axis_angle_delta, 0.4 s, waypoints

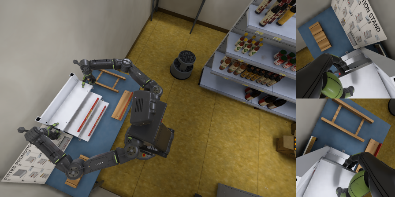R 600 -104 379, 16 70 -69, -13 -68 -72, 53, tips 15 14 124, 24 82 126, 6 83 126, -10 40 66, -21 39 60. L 595 269 392, 16 -73 -66, 9 -66 75, 41, tips 15 -20 124, 23 -78 126, 6 -75 123, -10 -40 65, -21 -39 59. Base. Camera -2 243 1394, 8 -40 -91, -93 -37 8

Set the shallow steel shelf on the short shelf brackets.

right position: -0.1 -0.2 1.1; rotation: 0.07 -1.00 0.00 2.6; gripper: 4.9; thumb: 0.0 0.0 0.0; index: -0.1 -0.4 -0.1; middle: 0.0 -0.5 -0.1; ring: 0.0 0.0 -0.1; little: 0.0 0.0 0.0
left position: -0.1 -0.8 -1.2; rotation: -0.16 -0.99 0.00 3.1; gripper: 5.3; thumb: -0.1 0.7 0.1; index: 0.1 -0.1 -0.1; middle: 0.0 -1.2 0.4; ring: 0.0 0.0 0.1; little: 0.0 0.0 0.0
base: 0.0 0.0 -0.1
